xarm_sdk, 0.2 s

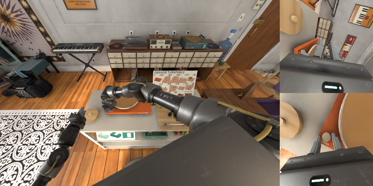R 632 30 72, 33 10 -94, 29 -96 0, 35. L 600 199 206, 93 -27 -25, 25 -7 97, 22. Base. Head -24 49. Camera 121 -31 790, 60 -27 -75, -41 -91 0
right.set_servo_cartesian([632.3, 30.1, 72.3, -179.9, -20.2, 17.1])
right.set_gripper_position(269)
left.set_servo_cartesian([599.6, 199.2, 205.8, 104.7, 0.2, 73.8])
left.set_gripper_position(170)
base.move(0.0, 0.0, 0.0)
head.move(-24.0, 48.9)

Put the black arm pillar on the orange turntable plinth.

right.set_servo_cartesian([621.1, 14.6, 110.1, -180.0, -20.2, 16.1])
left.set_servo_cartesian([599.7, 199.0, 205.9, 104.7, 0.1, 73.8])
